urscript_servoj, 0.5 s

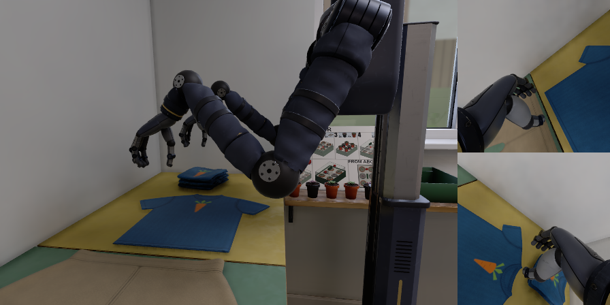R joints 25 16 -20 114 10 -97 25, 541 -166 1033, 0 0 -100, 100 0 0, 54, tips 15 13 124, 21 82 125, 4 81 125, -12 82 122, -28 84 109. L joints 25 16 -20 114 10 -97 25, 538 164 1032, -1 0 -100, -100 0 1, 53, tips 15 -12 124, 21 -81 125, 4 -81 125, -12 -82 122, -27 -84 109. Torso joints 826. Base. Camera 204 848 1183, 19 -97 -17, -98 -19 -2
servoj([0.4341, 0.2776, -0.3563, 1.9917, 0.1808, -1.6934, 0.4342]) # right
rq_move(112) # right
set_thumb([0.015, 0.013, 0.124]) # right
set_index([0.021, 0.082, 0.125]) # right
set_middle([0.004, 0.081, 0.125]) # right
set_ring([-0.012, 0.082, 0.122]) # right
set_little([-0.028, 0.084, 0.109]) # right
servoj([0.4285, 0.2706, -0.3567, 1.9967, 0.1762, -1.6974, 0.4353]) # left
rq_move(113) # left
set_thumb([0.015, -0.012, 0.124]) # left
set_index([0.021, -0.081, 0.125]) # left
set_middle([0.004, -0.081, 0.125]) # left
set_ring([-0.012, -0.082, 0.122]) # left
set_little([-0.027, -0.084, 0.109]) # left
set_torso([0.826])
set_base([0.000, 0.000, 0.0000])

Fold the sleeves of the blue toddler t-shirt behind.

servoj([0.3951, 0.2906, -0.3484, 1.7893, 0.1786, -1.4516, 0.3944]) # right
set_index([0.021, 0.081, 0.125]) # right
set_little([-0.027, 0.084, 0.109]) # right
servoj([0.3895, 0.2677, -0.3677, 1.7964, 0.1521, -1.4609, 0.4130]) # left
rq_move(112) # left
set_thumb([0.015, -0.013, 0.124]) # left
set_little([-0.027, -0.084, 0.110]) # left
set_base([0.000, 0.000, -0.0002])
